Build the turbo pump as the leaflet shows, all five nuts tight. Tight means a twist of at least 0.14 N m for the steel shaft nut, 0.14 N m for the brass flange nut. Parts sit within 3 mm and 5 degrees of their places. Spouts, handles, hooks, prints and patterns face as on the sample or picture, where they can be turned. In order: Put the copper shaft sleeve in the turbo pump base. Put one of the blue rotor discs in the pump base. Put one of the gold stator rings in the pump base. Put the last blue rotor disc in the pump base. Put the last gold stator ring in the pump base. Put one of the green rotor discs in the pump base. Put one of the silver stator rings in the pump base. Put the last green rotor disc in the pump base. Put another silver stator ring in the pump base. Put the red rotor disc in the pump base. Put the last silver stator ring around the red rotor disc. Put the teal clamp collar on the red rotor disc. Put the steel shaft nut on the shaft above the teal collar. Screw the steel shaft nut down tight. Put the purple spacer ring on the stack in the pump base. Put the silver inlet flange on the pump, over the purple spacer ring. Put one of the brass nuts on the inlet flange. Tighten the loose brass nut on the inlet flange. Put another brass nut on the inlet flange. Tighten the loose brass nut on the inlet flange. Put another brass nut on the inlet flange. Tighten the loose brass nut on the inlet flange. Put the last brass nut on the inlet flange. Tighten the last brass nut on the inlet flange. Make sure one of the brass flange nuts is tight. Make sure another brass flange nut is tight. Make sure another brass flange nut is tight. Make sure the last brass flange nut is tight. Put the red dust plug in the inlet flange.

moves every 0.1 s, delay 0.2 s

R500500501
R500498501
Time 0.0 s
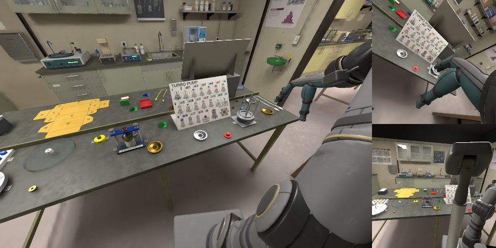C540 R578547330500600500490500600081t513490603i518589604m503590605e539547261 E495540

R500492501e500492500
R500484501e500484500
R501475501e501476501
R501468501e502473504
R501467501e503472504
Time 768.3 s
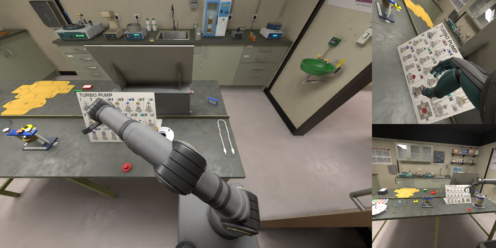C550 R418612346497600504445495583040t513513605i520566605m505565605e502562278 E500550

B496564500
B496568500
B496571500
B495573500
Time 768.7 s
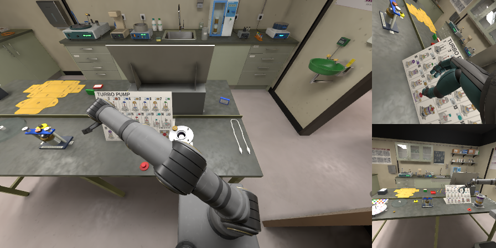C550 R418612346497600504445495583040t513513605i520566605m505565605e503562278 E500550

B495575500
B495576500
B495578501
B495579500
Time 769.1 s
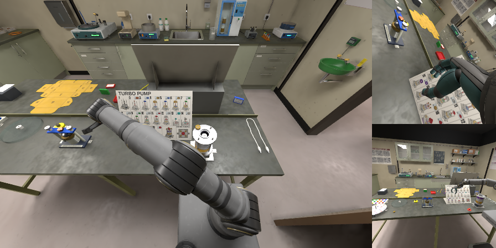C550 R418612346497600504445495583040t513513605i520566605m505565605e503562278 E500550

B495581500
B495581500
B494581501
B494581501
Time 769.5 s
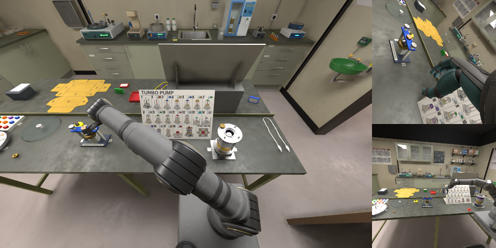C550 R418612346497600504445495583040t513513605i520566605m505565605e504562278 E500550

B495581500
B495580500
B495578500
B495577500
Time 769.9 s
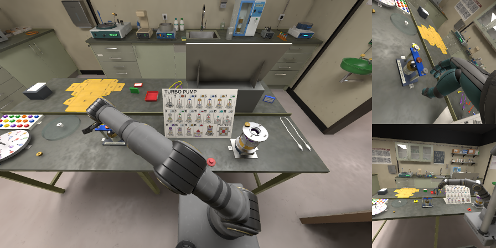C550 R418612346497600504445495583040t513513605i520566605m505565605e504561278 E500550

B496575500
B496573500
B495570501
B495567501
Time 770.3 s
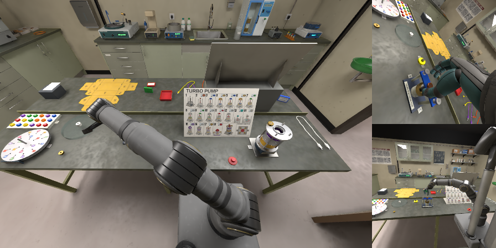C550 R418612346497600504445495583040t513513605i520566605m505565605e504561278 E500550

B496564500
B496561500
B496557500
B496553500
